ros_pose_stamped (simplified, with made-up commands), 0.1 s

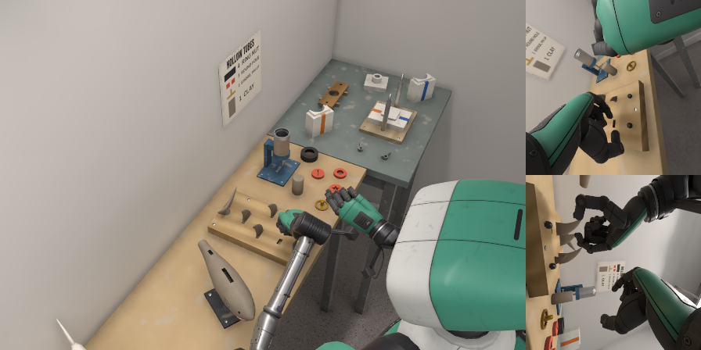R 506 -219 134, 90 -36 -24, 43 69 59, 31, tips 15 15 124, 15 78 125, 6 43 74, -10 40 66, -21 39 59. L 500 -69 65, 16 15 -98, -83 55 -5, 13, tips 17 -27 106, 17 -67 107, 6 -44 75, -10 -40 66, -22 -39 59. Base. Camera -103 437 1056, 59 -41 -69, -57 -82 -1
right_pose: {position: {x: 0.5059, y: -0.2193, z: 0.1340}, orientation: {x: 0.387, y: 0.687, z: 0.084, w: 0.609}}
right_gripper: {position: 0.0310}
right_thumb: {thumb_x: 0.0152, thumb_y: 0.0147, thumb_z: 0.1243}
right_index: {index_x: 0.0154, index_y: 0.0781, index_z: 0.1252}
right_middle: {middle_x: 0.0063, middle_y: 0.0433, middle_z: 0.0742}
right_ring: {ring_x: -0.0098, ring_y: 0.0404, ring_z: 0.0662}
right_little: {little_x: -0.0214, little_y: 0.0391, little_z: 0.0595}
left_pose: {position: {x: 0.4996, y: -0.0695, z: 0.0648}, orientation: {x: -0.473, y: 0.874, z: 0.031, w: 0.106}}
left_gripper: {position: 0.0130}
left_thumb: {thumb_x: 0.0171, thumb_y: -0.0272, thumb_z: 0.1063}
left_index: {index_x: 0.0174, index_y: -0.0669, index_z: 0.1072}
left_middle: {middle_x: 0.0063, middle_y: -0.0435, middle_z: 0.0746}
left_ring: {ring_x: -0.0098, ring_y: -0.0403, ring_z: 0.0662}
left_little: {little_x: -0.0216, little_y: -0.0391, little_z: 0.0594}
base: {forward: 0.0000, left: 0.0000, turn_left: 0.000}

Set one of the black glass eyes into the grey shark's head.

right_pose: {position: {x: 0.5060, y: -0.2195, z: 0.1339}, orientation: {x: 0.387, y: 0.687, z: 0.084, w: 0.609}}
right_gripper: {position: 0.0314}
right_thumb: {thumb_x: 0.0153, thumb_y: 0.0148, thumb_z: 0.1243}
right_index: {index_x: 0.0155, index_y: 0.0783, index_z: 0.1252}
right_middle: {middle_x: 0.0063, middle_y: 0.0433, middle_z: 0.0743}
right_ring: {ring_x: -0.0099, ring_y: 0.0404, ring_z: 0.0656}
right_little: {little_x: -0.0207, little_y: 0.0392, little_z: 0.0587}
left_pose: {position: {x: 0.4975, y: -0.0716, z: 0.0544}, orientation: {x: -0.466, y: 0.878, z: 0.022, w: 0.110}}
left_gripper: {position: 0.0109}
left_thumb: {thumb_x: 0.0171, thumb_y: -0.0302, thumb_z: 0.1063}
left_index: {index_x: 0.0174, index_y: -0.0649, index_z: 0.1072}
left_middle: {middle_x: 0.0063, middle_y: -0.0435, middle_z: 0.0747}
left_ring: {ring_x: -0.0092, ring_y: -0.0400, ring_z: 0.0658}
left_little: {little_x: -0.0214, little_y: -0.0391, little_z: 0.0593}
base: {forward: 0.0001, left: 0.0000, turn_left: 0.000}
